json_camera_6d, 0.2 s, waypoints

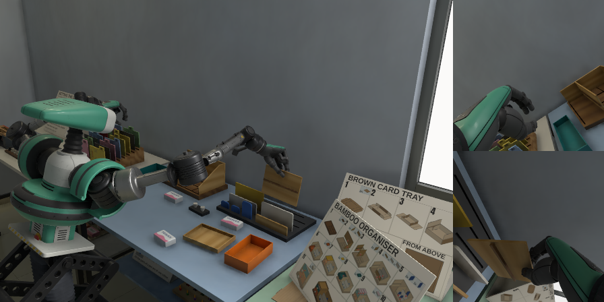R 223 89 1608, 50 86 -13, 63 -25 73, 1, tips 14 38 125, 25 53 126, 6 55 125, -10 42 56, -22 42 51. L -491 -143 1911, 31 71 64, -59 67 -45, 19, tips 15 -30 125, 23 -63 126, 7 -64 125, -10 -41 65, -22 -39 60. Base. Camera 1605, 1 -94 -33
{"right": {"position": [0.223, 0.089, 1.608], "rotation": [-0.596, 0.447, 0.667, 0.631, -0.254, 0.733], "gripper": 0.001, "thumb": [0.014, 0.038, 0.125], "index": [0.025, 0.053, 0.126], "middle": [0.006, 0.055, 0.125], "ring": [-0.010, 0.042, 0.056], "little": [-0.022, 0.042, 0.051]}, "left": {"position": [-0.491, -0.143, 1.911], "rotation": [0.746, 0.235, -0.623, -0.589, 0.669, -0.453], "gripper": 0.019, "thumb": [0.015, -0.030, 0.125], "index": [0.023, -0.063, 0.126], "middle": [0.007, -0.064, 0.125], "ring": [-0.010, -0.041, 0.065], "little": [-0.022, -0.039, 0.060]}, "base": [0.000, 0.000, 0.000]}

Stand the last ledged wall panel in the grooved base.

{"right": {"position": [0.169, 0.093, 1.599], "rotation": [-0.655, 0.428, 0.623, 0.575, -0.254, 0.778], "gripper": 0.000, "thumb": [0.017, 0.054, 0.119], "index": [0.022, 0.043, 0.122], "middle": [0.006, 0.049, 0.122], "ring": [-0.010, 0.042, 0.056], "little": [-0.022, 0.042, 0.051]}, "left": {"position": [-0.491, -0.143, 1.911], "rotation": [0.746, 0.235, -0.623, -0.589, 0.669, -0.453], "gripper": 0.019, "thumb": [0.015, -0.030, 0.125], "index": [0.023, -0.064, 0.125], "middle": [0.007, -0.064, 0.125], "ring": [-0.010, -0.041, 0.066], "little": [-0.022, -0.039, 0.060]}, "base": [0.000, 0.000, 0.000]}
